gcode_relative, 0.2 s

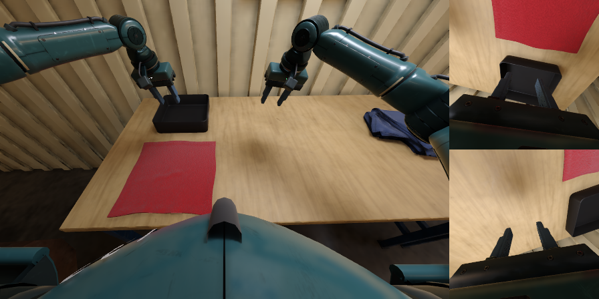R 592 -169 1009, 25 14 -96, 1 99 15, 50. L 599 197 1008, 24 -14 -96, 7 99 -13, 50. Base. Head 0 48. Camera 108 -1 1287, 67 0 -74, 0 -100 0

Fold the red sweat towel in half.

M100 (base) -3.8 28.2 0.3
